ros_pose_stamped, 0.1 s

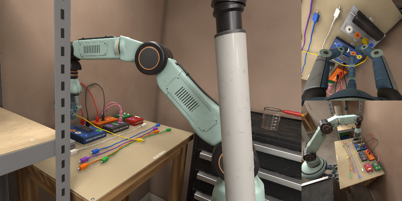R 581 108 122, 1 2 -100, 100 9 1, 23, tips 0 -20 147, 17 9 147, -17 10 147. Base. Camera -112 595 356, 53 -83 -19, -83 -55 8
pose: {position: {x: 0.5806, y: 0.1083, z: 0.1218}, orientation: {x: -0.675, y: -0.738, z: -0.009, w: 0.002}}
gripper: {position: 0.0231}
thumb: {thumb_x: 0.0000, thumb_y: -0.0197, thumb_z: 0.1472}
index: {index_x: 0.0166, index_y: 0.0094, index_z: 0.1467}
middle: {middle_x: -0.0169, middle_y: 0.0104, middle_z: 0.1473}
base: {forward: 0.0000, left: 0.0000, turn_left: 0.000}

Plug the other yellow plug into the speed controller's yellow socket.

pose: {position: {x: 0.5392, y: 0.0702, z: 0.1324}, orientation: {x: -0.623, y: -0.779, z: 0.058, w: 0.050}}
gripper: {position: 0.0227}
thumb: {thumb_x: 0.0000, thumb_y: -0.0203, thumb_z: 0.1470}
index: {index_x: 0.0174, index_y: 0.0101, index_z: 0.1470}
middle: {middle_x: -0.0168, middle_y: 0.0098, middle_z: 0.1472}
base: {forward: -0.0001, left: 0.0001, turn_left: 0.000}
